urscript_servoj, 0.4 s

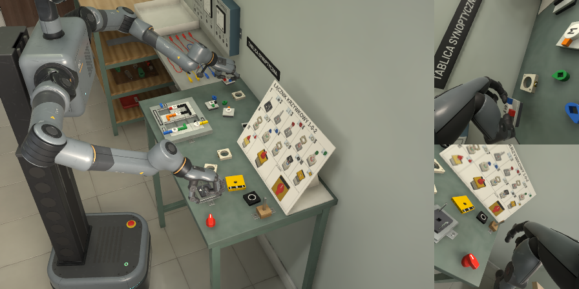R joints 40 101 -75 121 17 -34 66, 541 -403 142, 17 -31 -93, 97 22 10, 39, tips 17 8 116, 27 84 117, 6 44 75, -13 40 67. L joints 29 64 -54 92 13 -48 48, 645 387 57, 15 41 -90, -99 13 -10, 10, tips 17 -27 107, 26 -64 109, 6 -44 68, -13 -42 60. Torso joints 769. Camera 539 -1415 1292, 2 74 -67, 100 -4 -1
servoj([0.7051, 1.7631, -1.3083, 2.1206, 0.2999, -0.5884, 1.1461]) # right
rq_move(151) # right
set_thumb([0.017, 0.008, 0.116]) # right
set_index([0.027, 0.084, 0.117]) # right
set_middle([0.006, 0.044, 0.075]) # right
set_ring([-0.013, 0.040, 0.067]) # right
servoj([0.5129, 1.1112, -0.9498, 1.6083, 0.2183, -0.8303, 0.8397]) # left
rq_move(228) # left
set_thumb([0.017, -0.027, 0.107]) # left
set_index([0.026, -0.064, 0.109]) # left
set_middle([0.006, -0.044, 0.068]) # left
set_ring([-0.013, -0.042, 0.060]) # left
set_torso([0.769])

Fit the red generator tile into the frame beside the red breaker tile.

rq_move(152) # right
set_middle([0.006, 0.044, 0.074]) # right
set_ring([-0.013, 0.040, 0.066]) # right
servoj([0.4503, 1.2909, -0.9638, 1.7668, 0.2877, -0.5750, 0.6742]) # left
rq_move(239) # left
set_thumb([0.017, -0.029, 0.106]) # left
set_index([0.026, -0.059, 0.107]) # left
set_middle([0.006, -0.044, 0.066]) # left
set_ring([-0.013, -0.042, 0.058]) # left
